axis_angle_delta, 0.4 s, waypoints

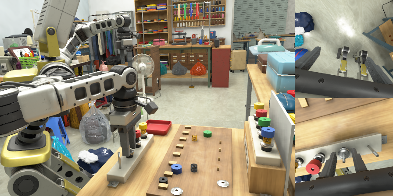R 207 -403 50, 0 0 -100, -66 -76 0, 36. L 404 199 212, 0 0 -100, 0 -100 0, 110. Base. Camera 32 -1014 377, 35 89 -27, 92 -38 -6

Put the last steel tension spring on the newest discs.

right position: 0.5 -0.2 2.5; rotation: 0.28 -0.92 0.29 0.1
left position: 0.0 0.0 0.1
base: 0.0 0.0 0.0
